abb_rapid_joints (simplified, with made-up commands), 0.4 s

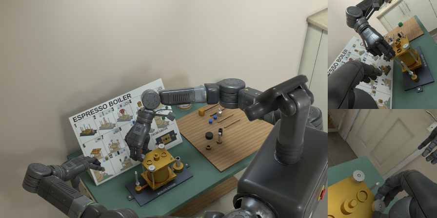R joints 77 23 -75 67 105 -68 -55, 543 -30 152, 0 4 -100, -4 100 4, 14, tips 14 33 123, 25 63 125, 5 61 124, -10 43 56, -22 42 51. L joints 78 23 -45 31 103 -98 -87, 597 194 208, -4 -28 -96, 10 95 -28, 96, tips 15 12 123, 21 -106 124, 4 -106 125, -13 -107 122, -28 -104 102. Torso joints 291. Base. Camera -147 727 1281, 45 -60 -66, -83 -56 -6
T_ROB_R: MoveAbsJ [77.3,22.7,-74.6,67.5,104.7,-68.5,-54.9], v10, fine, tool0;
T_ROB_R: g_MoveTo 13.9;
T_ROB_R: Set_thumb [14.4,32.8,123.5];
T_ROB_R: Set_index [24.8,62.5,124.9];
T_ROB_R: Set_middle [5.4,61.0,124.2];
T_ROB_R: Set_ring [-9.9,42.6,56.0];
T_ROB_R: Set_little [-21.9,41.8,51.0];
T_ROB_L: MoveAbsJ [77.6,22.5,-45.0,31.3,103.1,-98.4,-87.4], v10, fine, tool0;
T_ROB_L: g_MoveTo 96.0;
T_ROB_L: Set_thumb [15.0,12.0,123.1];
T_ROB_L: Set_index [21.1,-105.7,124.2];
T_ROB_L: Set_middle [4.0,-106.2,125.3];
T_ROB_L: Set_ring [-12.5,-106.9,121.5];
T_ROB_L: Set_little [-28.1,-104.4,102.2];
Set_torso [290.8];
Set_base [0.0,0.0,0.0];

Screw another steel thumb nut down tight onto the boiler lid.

T_ROB_R: MoveAbsJ [78.7,29.1,-80.0,81.5,92.5,-54.5,-23.6], v150, fine, tool0;
T_ROB_R: g_MoveTo 0.1;
T_ROB_R: Set_thumb [21.0,62.8,110.5];
T_ROB_R: Set_index [21.0,44.8,118.0];
T_ROB_R: Set_middle [5.7,48.0,118.1];
T_ROB_R: Set_ring [-10.1,42.6,55.9];
T_ROB_R: Set_little [-21.2,41.1,51.2];
Set_base [0.0,0.1,0.0];
